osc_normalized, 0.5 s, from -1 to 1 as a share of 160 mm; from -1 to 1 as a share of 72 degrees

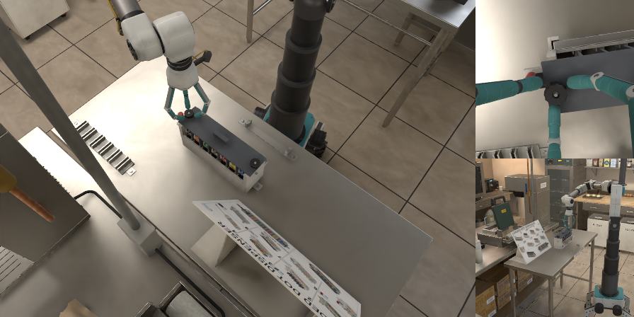R 451 -196 132, 0 0 -100, 81 59 0, 34, tips 0 -23 199, 20 12 199, -20 11 200. Base. Camera 964 184 998, -44 -19 -88, -42 91 1

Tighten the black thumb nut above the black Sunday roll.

[0.000, 0.000, 0.000, 0.000, 0.000, 0.000, 0.81, 0.000, 0.063, 0.000, -0.053, -0.028, 0.001, 0.070, -0.037, -0.006, 0.000, 0.000, 0.000]
